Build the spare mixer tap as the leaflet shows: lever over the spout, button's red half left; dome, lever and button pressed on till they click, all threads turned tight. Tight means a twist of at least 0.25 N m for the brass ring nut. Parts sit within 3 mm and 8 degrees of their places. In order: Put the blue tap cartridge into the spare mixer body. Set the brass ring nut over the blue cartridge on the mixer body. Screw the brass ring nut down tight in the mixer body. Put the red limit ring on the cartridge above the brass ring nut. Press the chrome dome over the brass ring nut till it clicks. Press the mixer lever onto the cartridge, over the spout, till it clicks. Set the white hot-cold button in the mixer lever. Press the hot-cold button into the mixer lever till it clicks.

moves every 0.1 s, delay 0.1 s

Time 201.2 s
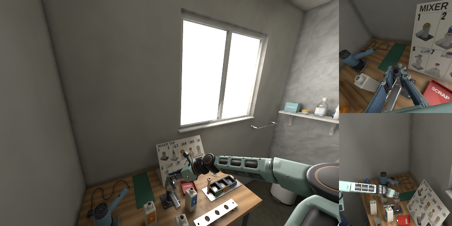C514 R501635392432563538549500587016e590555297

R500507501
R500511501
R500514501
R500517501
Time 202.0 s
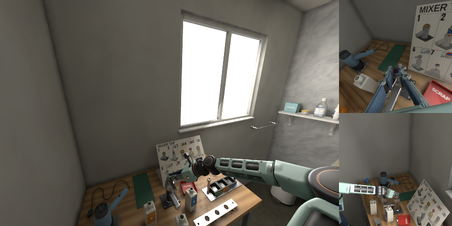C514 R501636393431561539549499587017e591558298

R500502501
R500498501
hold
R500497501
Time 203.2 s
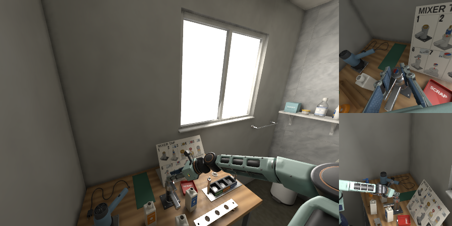C514 R503633391433564538549500587032e590554295

R517469490e503491473
R516470491e502492475
R512477493
R507486496
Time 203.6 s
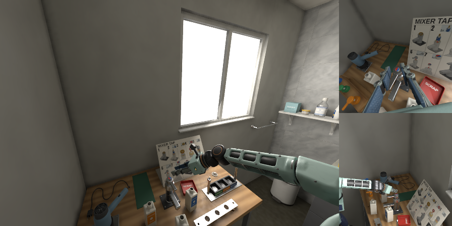C514 R509620387433564538549500587032e590549284

R503494499
R501498500
hold
R500500500501500500500
R500501500
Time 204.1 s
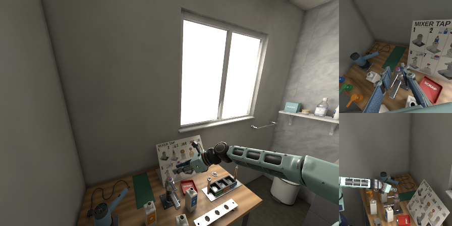C514 R510617386433564538549500587032e590548282

hold
hold
hold
hold
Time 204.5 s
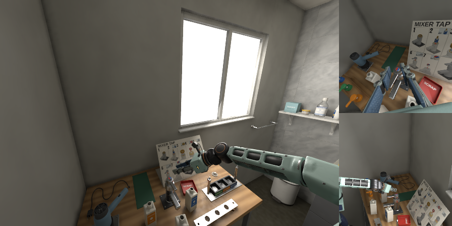C514 R510618386433564538549500587032e590549281

hold
hold
hold
hold
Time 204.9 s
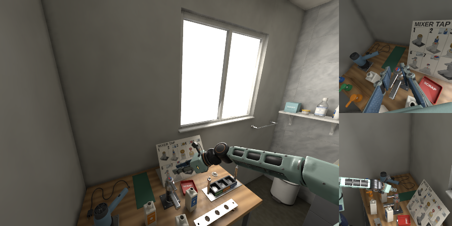C514 R510618386433564538549500587032e590549281

hold
hold
hold
hold
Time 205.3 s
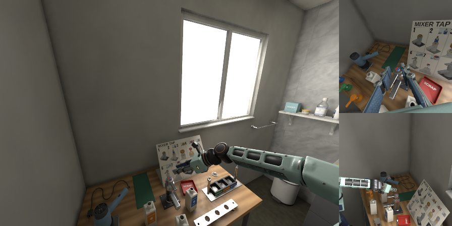C514 R510618386433564538549500587032e590549281

done
